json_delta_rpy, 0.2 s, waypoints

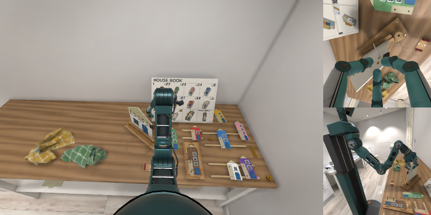R 558 40 224, 14 27 -95, -94 33 -5, 19, tips 0 -18 152, 16 9 152, -16 9 153. Base. Camera 110 2 755, 69 2 -72, 2 -100 0

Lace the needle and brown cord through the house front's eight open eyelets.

{"arm": {"position": {"x": 15.7, "y": -4.1, "z": -17.2}, "rotation": {"roll": 12.0, "pitch": 6.0, "yaw": 3.1}, "thumb": {"thumb_x": 0.0, "thumb_y": 0.8, "thumb_z": 0.0}, "index": {"index_x": -0.3, "index_y": 0.3, "index_z": 0.0}, "middle": {"middle_x": -0.2, "middle_y": -0.5, "middle_z": 0.0}}}
